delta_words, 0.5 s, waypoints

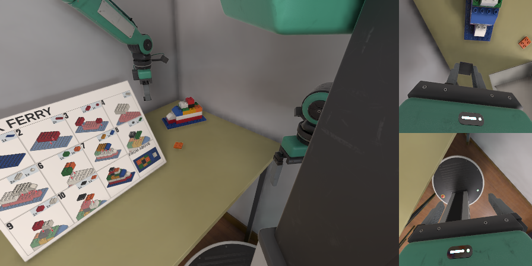R 249 383 361, 0 100 0, 99 0 12, 110. L -221 357 804, -1 100 0, 31 0 -95, 31. Base. Camera 491, 0 56 83, 100 -1 0

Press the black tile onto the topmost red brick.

R right 1 away 1 tipaway 0 L right 139 up 29 away 30 ccw 5 close 15 B500500500
